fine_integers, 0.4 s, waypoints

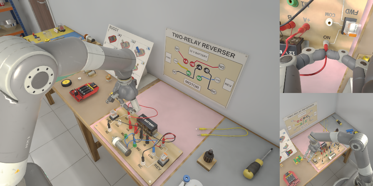R 592 92 915, 0 0 -100, -3 100 0, 0, tips 0 -13 157, 30 118 163, 0 9 159, -30 119 162. Base. Camera 212 -388 1553, 52 54 -66, 70 -72 -3
59169,9239,91474,-505,31388,22,0,0,-1262,15692,3034,11761,16316,0,907,15926,-3034,11854,16206,0,0,0

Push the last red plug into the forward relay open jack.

59168,9246,91831,-497,31410,17,0,0,-953,15584,3034,11945,16206,0,307,15704,-3034,11542,16500,3,0,0
